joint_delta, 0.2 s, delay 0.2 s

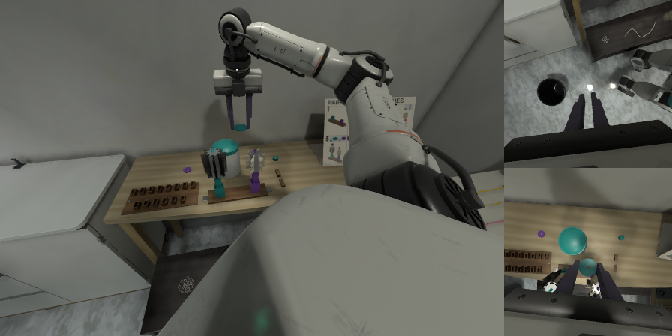R joints 123 74 -104 91 -91 103 66, 447 -502 259, 11 -14 -98, -78 -63 1, 42. L joints 121 57 -101 104 -70 95 -7, 441 268 268, 6 -8 -100, -81 -59 0, 15. Torso joints 266. Base. Head -57 40. Camera 117 -71 524, 42 -64 -65, -84 -55 0

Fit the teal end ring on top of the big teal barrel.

R489414491516546462530490 L501500501499501501500500 T499 B500500500
